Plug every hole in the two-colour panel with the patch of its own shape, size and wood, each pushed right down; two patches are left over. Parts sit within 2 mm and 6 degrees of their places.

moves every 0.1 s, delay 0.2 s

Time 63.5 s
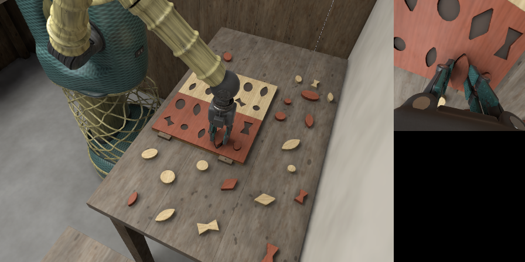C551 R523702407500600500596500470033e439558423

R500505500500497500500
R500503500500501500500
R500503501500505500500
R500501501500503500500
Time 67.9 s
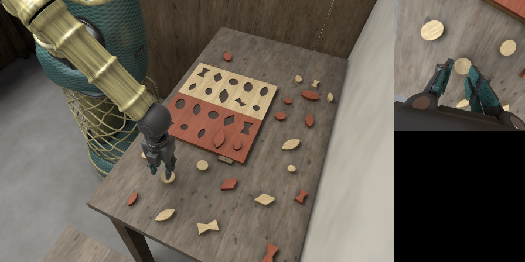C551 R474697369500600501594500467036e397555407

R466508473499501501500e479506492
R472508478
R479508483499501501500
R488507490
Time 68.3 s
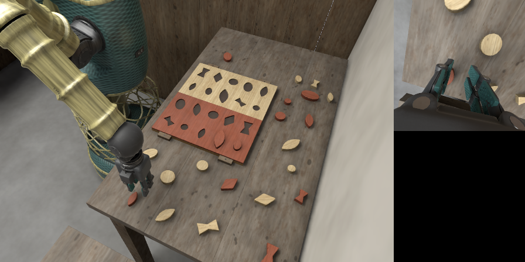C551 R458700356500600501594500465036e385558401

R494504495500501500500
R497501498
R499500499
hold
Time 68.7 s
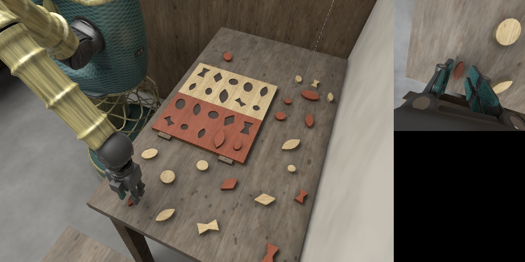C551 R453703352500600501593500464036e382560399

hold
hold
hold
hold
hold
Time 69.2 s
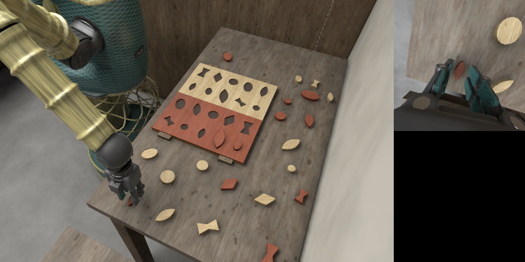C551 R453703352500600500593500464036e382560399

R501499501
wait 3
R500503500
R500507499500501500500
R500509499
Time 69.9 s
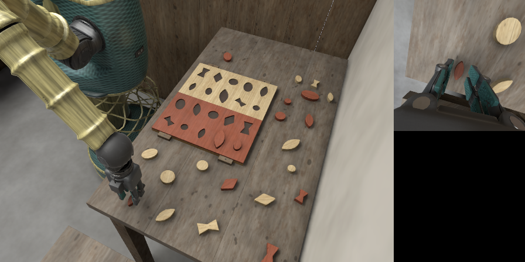C551 R453703352500600500593500464036e382560399

R500509500
R500506501
R500503501
hold
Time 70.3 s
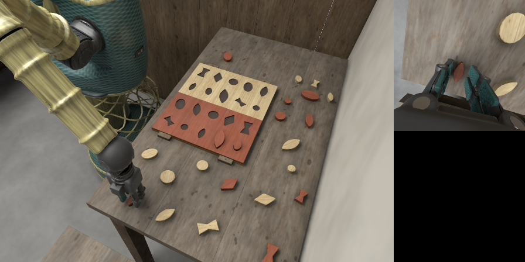C551 R453707351500600501593500463036e384561397

hold
R500499500500500500464
hold
hold
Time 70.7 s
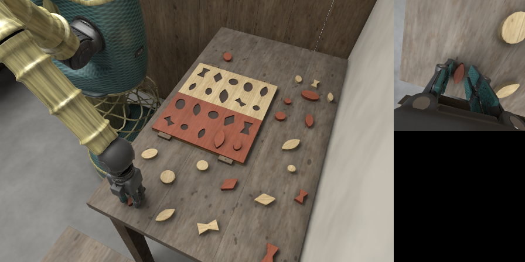C551 R453707352500600501593500463036e385561397

hold
hold
R500501501e499501499
Re500501498
R500502501
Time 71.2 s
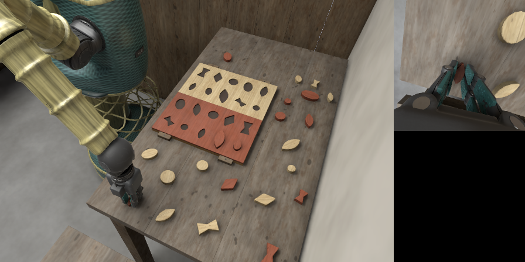C551 R453707351500600501593500463020e385561397

hold
hold
R500493500
R501485502e493495507
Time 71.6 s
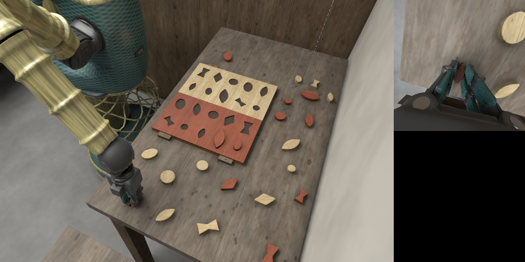C551 R453707352500600501593500463020e384561397

R507482509e497493510
R514483517e505490513
R523484525499501500500e513488516
R529486533500502500500e518488517
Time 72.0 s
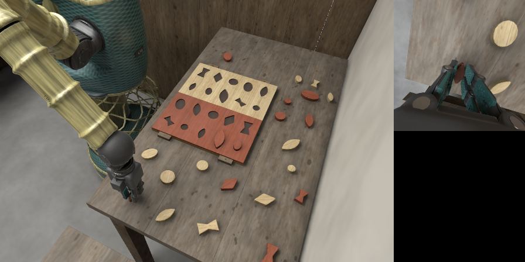C551 R455702354500600501593500463020e383559400

R533488539e522489518
R535491540500501500500e524490517
R535494540
R536496541501502499500
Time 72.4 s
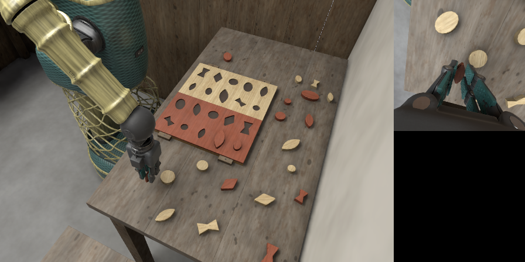C551 R468696369499600500592500461020e391554408

R537498542e528494516
R536499541501501499500e528496515
R535501541501501499500e530497516
R535503541501502499500e532499516
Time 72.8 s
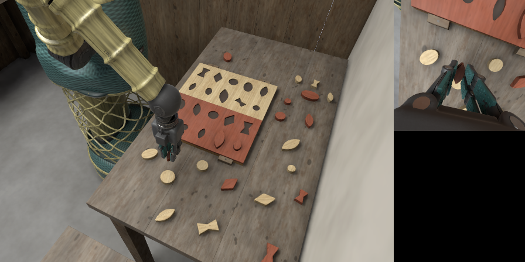C551 R483695387500600500591500459020e404550416

R534505539e531500516
R531506535500501500500e529502514
R525507528e525503511
R519508521501501499500e520503508
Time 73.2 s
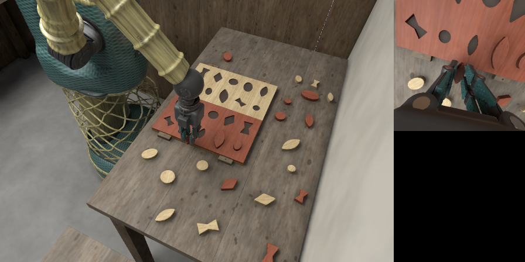C551 R498696405500600500591500458020e419549425

R512506513e513503504
R507505507e508502501
R503502503e503501500
hold
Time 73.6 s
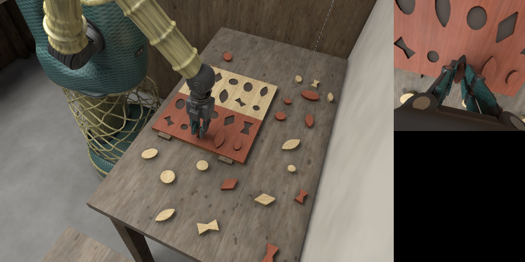C551 R505699413500600500590500456020e428550430

hold
R500500500500501500500
hold
hold
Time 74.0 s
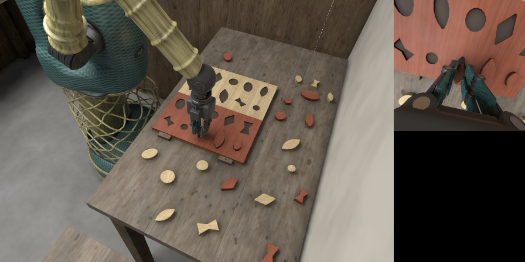C551 R506700413500600501590500456020e429550430

hold
R501501503
R503503506500499500500
R503505506
R502506504
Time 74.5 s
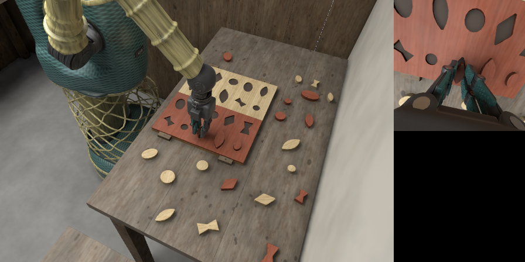C551 R506700414500600501590500456020e430550430

R501507502
R500507501
R500506500500498500500
R500505500500496499500
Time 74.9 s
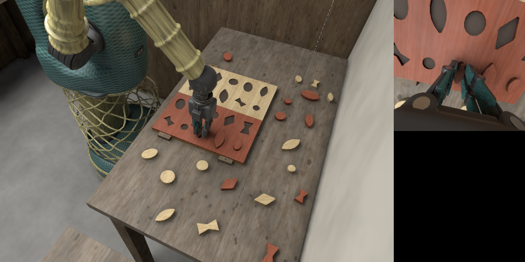C551 R507703415500600501590500456020e433551431

R501504500500501500500
R501502501500507500500
R501502501499504500500e502500501
R501501500499498500512e499501497
